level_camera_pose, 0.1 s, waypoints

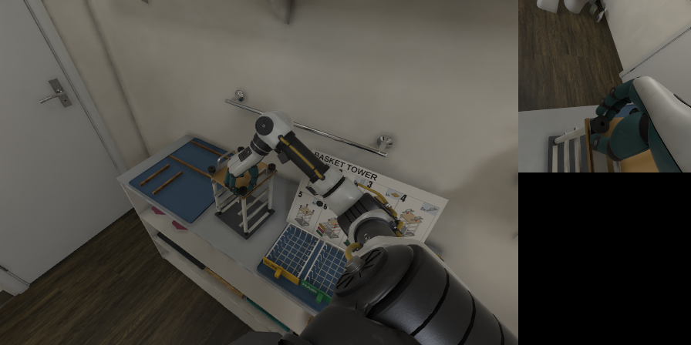R -48 531 495, 0 100 0, -95 0 -31, 26, tips 15 26 124, 24 67 126, 6 67 125, -10 40 66, -22 39 60. Base. Head -43 43. Camera 786, 0 68 73, 100 0 0
R488633374500600500405500469026t500500500i500500500m500500500r500500500l500500500 B500500500 E500500

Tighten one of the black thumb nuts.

R488632374500600500405500470020t500503500i500497500m500497500r500500501l501500500 E501499
